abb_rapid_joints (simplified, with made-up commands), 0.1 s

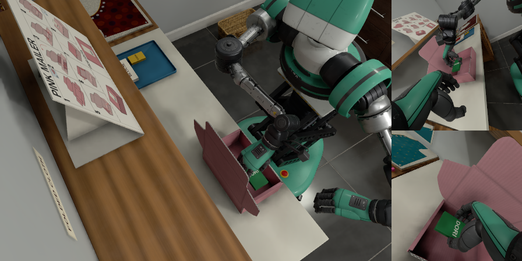R joints 103 -11 -85 81 51 -91 90, 484 220 908, 0 7 -100, 100 1 0, 46, tips 14 14 124, 21 75 126, 4 76 125, -13 75 121, -28 71 109. L joints 7 57 49 106 108 -108 -48, 372 432 968, 9 -15 -98, -48 86 -18, 47, tips 15 -16 124, 21 -78 125, 4 -78 125, -13 -78 121, -28 -81 109. Torso joints 163. Base. Camera 869 471 1884, -27 -43 -86, -85 52 1
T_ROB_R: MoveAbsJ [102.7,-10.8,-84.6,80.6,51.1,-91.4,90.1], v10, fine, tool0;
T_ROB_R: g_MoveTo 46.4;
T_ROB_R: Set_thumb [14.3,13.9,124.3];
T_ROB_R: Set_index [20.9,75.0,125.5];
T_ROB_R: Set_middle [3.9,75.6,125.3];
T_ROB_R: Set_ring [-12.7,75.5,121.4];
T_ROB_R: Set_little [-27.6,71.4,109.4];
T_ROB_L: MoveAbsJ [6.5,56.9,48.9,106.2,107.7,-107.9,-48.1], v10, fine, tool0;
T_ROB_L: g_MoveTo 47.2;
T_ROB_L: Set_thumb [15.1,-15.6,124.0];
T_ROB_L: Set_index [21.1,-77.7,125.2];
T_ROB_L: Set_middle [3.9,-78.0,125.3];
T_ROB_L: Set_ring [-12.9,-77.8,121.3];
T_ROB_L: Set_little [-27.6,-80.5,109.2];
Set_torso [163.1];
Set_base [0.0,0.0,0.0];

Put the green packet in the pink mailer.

T_ROB_R: MoveAbsJ [99.3,-10.2,-90.3,80.8,48.8,-86.8,93.3], v300, fine, tool0;
T_ROB_R: g_MoveTo 31.5;
T_ROB_R: Set_thumb [15.3,31.9,121.3];
T_ROB_R: Set_index [21.2,64.7,124.2];
T_ROB_R: Set_middle [4.2,71.5,124.6];
T_ROB_R: Set_ring [-12.5,73.1,121.3];
T_ROB_R: Set_little [-27.6,71.3,109.4];
T_ROB_L: MoveAbsJ [6.4,56.9,48.8,106.2,107.6,-107.9,-48.2], v10, fine, tool0;
T_ROB_L: g_MoveTo 46.9;
T_ROB_L: Set_thumb [14.9,-15.1,123.9];
T_ROB_L: Set_index [21.0,-77.4,125.2];
T_ROB_L: Set_middle [4.0,-78.1,125.3];
T_ROB_L: Set_ring [-12.8,-78.5,121.3];
T_ROB_L: Set_little [-27.7,-81.0,108.9];
Set_base [0.0,0.1,0.0];
